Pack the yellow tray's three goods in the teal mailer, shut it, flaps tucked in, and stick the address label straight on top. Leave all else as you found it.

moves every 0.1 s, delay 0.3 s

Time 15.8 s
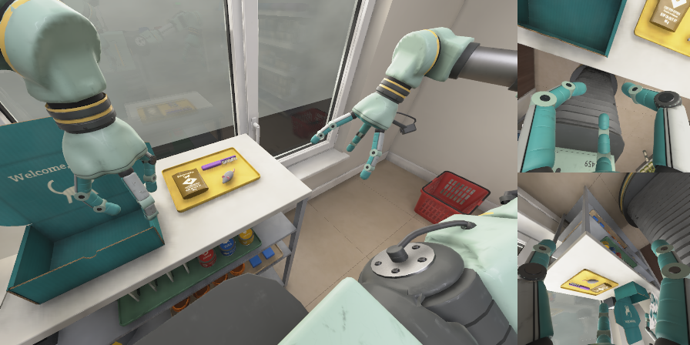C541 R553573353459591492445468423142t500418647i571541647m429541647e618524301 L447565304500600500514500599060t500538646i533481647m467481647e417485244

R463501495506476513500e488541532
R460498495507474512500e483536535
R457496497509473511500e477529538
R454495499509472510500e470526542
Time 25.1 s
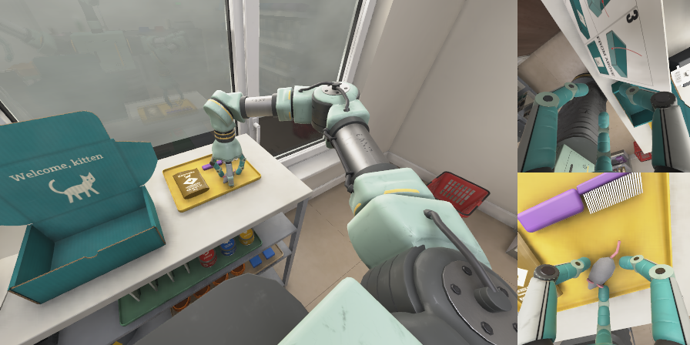C541 R474612375500600500595500469049t500470647i529517646m470517646e541543353 L361544268500600500445500584052t500534647i530483647m470483647e381500202

Rt500505500i497498500m503498500
Rt500505500i497498500m503498500
Rt500499500i501500500m503498500
Rt500503499i497498499
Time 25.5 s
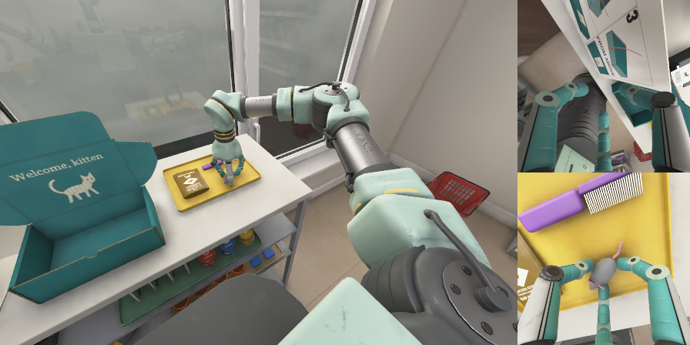C541 R474612375500600500595500469039t500477647i525515646m474515646e541543353 L361544268500600500445500584052t500534647i530483647m470483647e381500201

Rt500506497i492495497m507496497
Rt500511496i488493495m511494496
Rt500510496
Rm510494496
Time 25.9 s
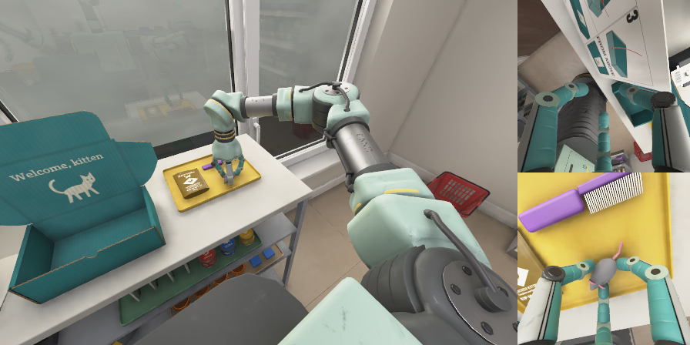C541 R474612375499600500595501469036t500478647i524514646m475514646e541543353 L361544268500600500445500584052t500534647i530483647m470483647e381500201

R501496499i490493496
R501492499
R501484499
R501475499
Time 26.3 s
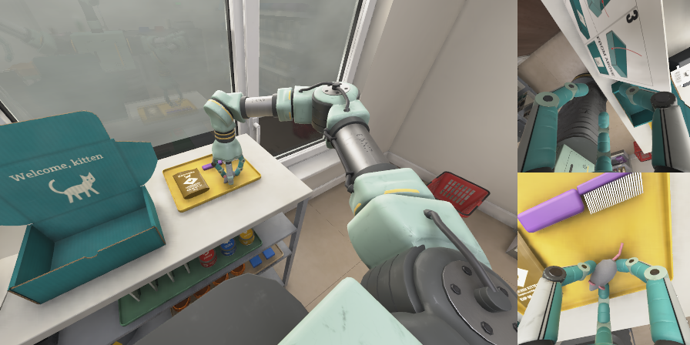C541 R474612375500600500595500469033t500479646i522514646m477514645e541543353 L361544268500600500445500584052t500534647i530483647m470483647e381500201

R501467499
R501460499
R500464499
R500476499
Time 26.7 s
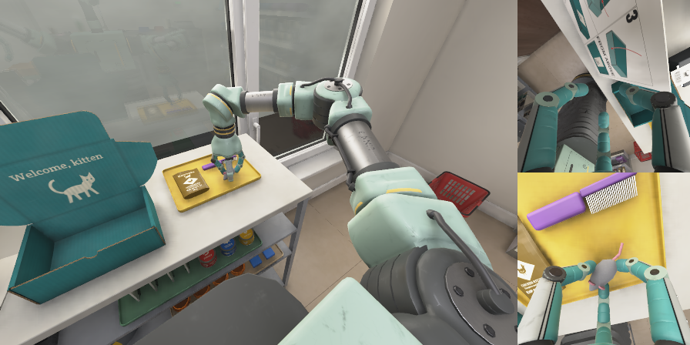C541 R474607375500600500595500469033t500479646i522514646m477514645e541541352 L361544268500600500445500584052t500534647i530483647m470483647e381500201

hold
Ri491492496
hold
hold
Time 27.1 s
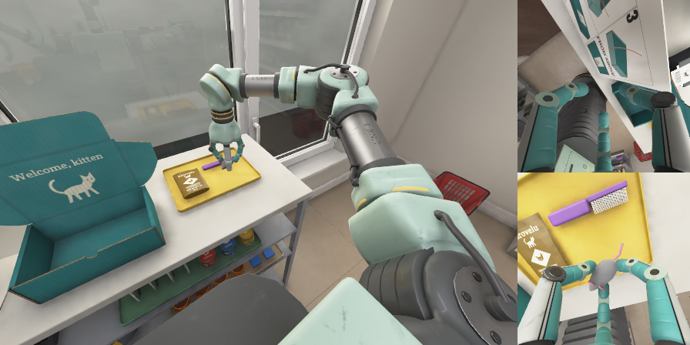C541 R474597375500600500595500469033t500479646i522514646m477514645e541534351 L361544268500600500445500584052t500534647i530483647m470483647e381500201

R489494483500512500500
R477489466500524500500
R466485452500533500500
R464485448500537500500
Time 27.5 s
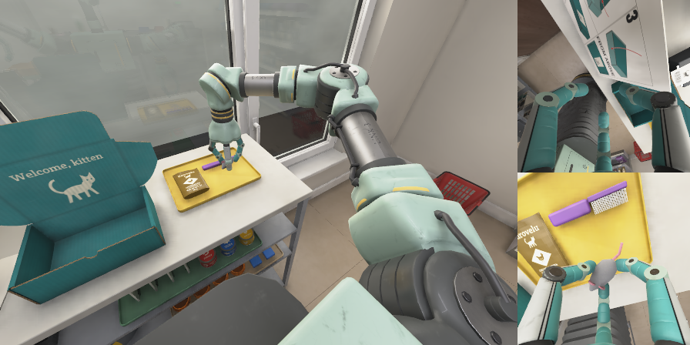C541 R474597374500600500594500467033t500479646i523513646m477514645e541534351 L361544268500600500445500584052t500534647i530483647m470483647e381500201

R463485447500537500500
R463485447500538500500
R463485448500537500500
R462486449500538500500
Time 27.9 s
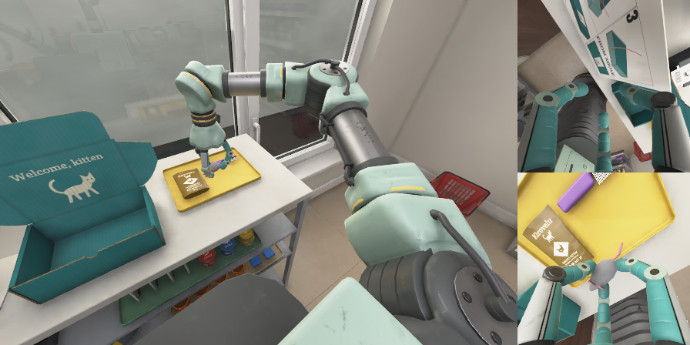C541 R464593360500600500578500437033t500479646i523513646m477514645e535533351 L361544268500600500445500584052t500534647i530483647m470483647e382500201

R459488452499537500500
R455490456498538501500
R451493461497537501500
R448496465497537502500
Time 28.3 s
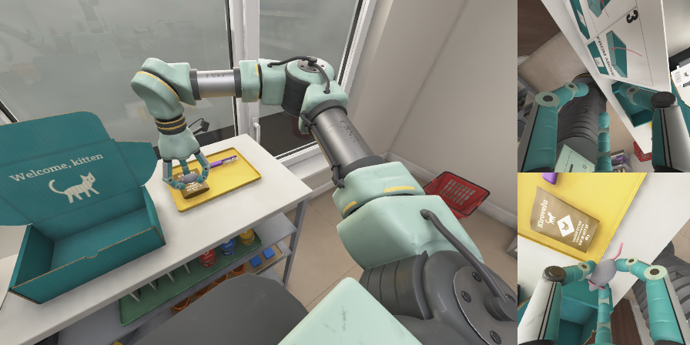C541 R451588343500600501544500410033t500479646i523513646m477514645e523531348 L361544268500600500445500584052t500534647i530483647m470483647e382500201

R446498467497537502500
R445498468497537502500
R445499469496537502500
R445498469496537502500
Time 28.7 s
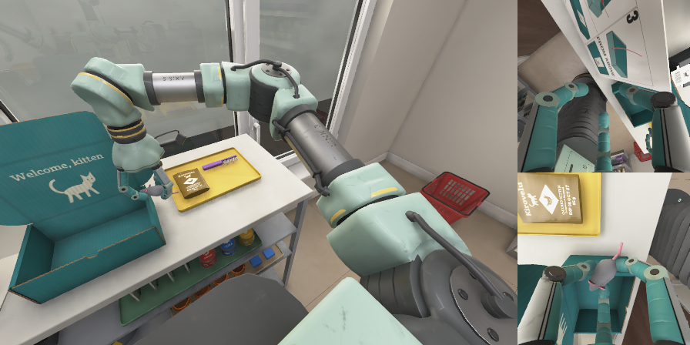C541 R432586328499600497498497400033t500479646i523513646m477514645e502532341 L361544268500600500445500584052t500534647i530483647m470483647e382500202

R445498469497537502500
R445498469497537502500
R446499469497537502500
R448502470497536502500
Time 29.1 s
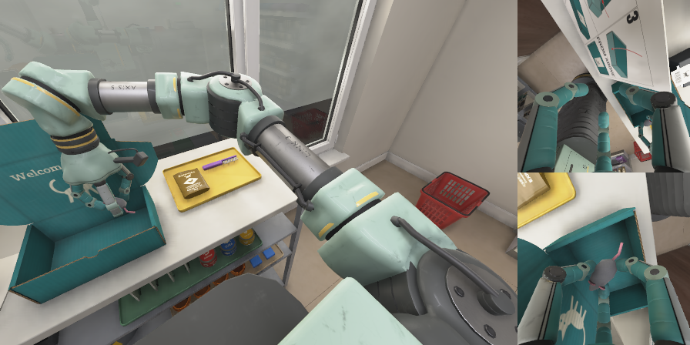C541 R413586318496600494457493410033t500479646i523513646m477514645e485535331 L362544268500600500445500584052t500534647i530483647m470483647e382500202

R456510474498531502500
R466521479498524502500
R479535487499514502500
R488544492
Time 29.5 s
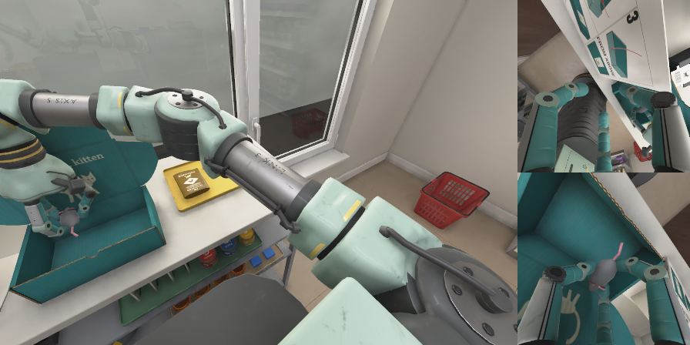C541 R397587309493599493427490432033t500479646i523513646m477514645e473537320 L362544268500600500445500584052t500534647i530483647m470483647e382500202

R495548496
R498545497
R499537497
R500528498
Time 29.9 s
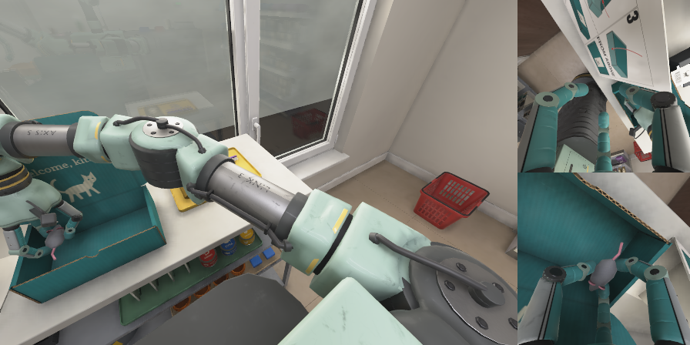C541 R389600304491599493417488446033t500479646i523513646m477514645e465547311 L362544268500600500445500584052t500534647i530483647m470483647e382500202

R501516499
hold
R502501500
Ri491491496m508493497
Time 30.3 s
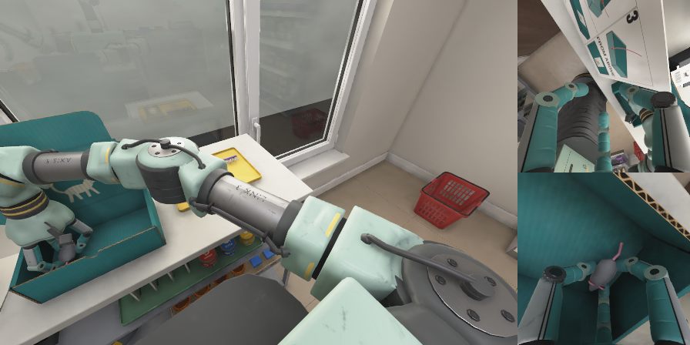C541 R388611304490599493417488445033t500479646i523513646m477514645e465553311 L362544268500600500445500584052t500534647i530483647m470483647e382500202

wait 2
Rt500504498i495496498m504497498
Rt500501500i499500500m501500500
Rt500498500i501501500m499501500
Rt500497500i502501500m498501500
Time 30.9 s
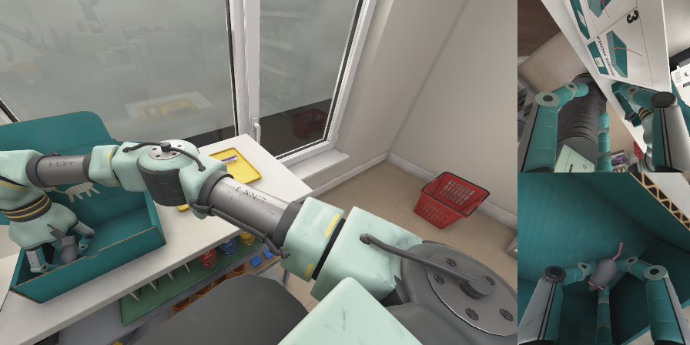C541 R388612304490599493417488445033t500479646i523513646m477513645e465554311 L362544268500600500445500584052t500534647i530483647m470483647e382500202

Rt500495500i503501500m497501500
Rt500487501i508503500m492504500
Rt500481501i510505500m490505500
Rt500480501i507504500m493504500
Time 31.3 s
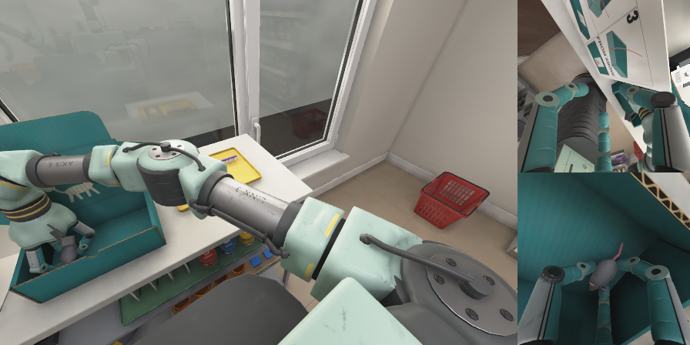C541 R388612304490599493417488445038t500478645i525515646m475515646e465554311 L362544268500600500445500584052t500534647i530483647m470483647e382500202

Rt500482501i503502501m498501501
Rt500487501
Rt500490501
hold
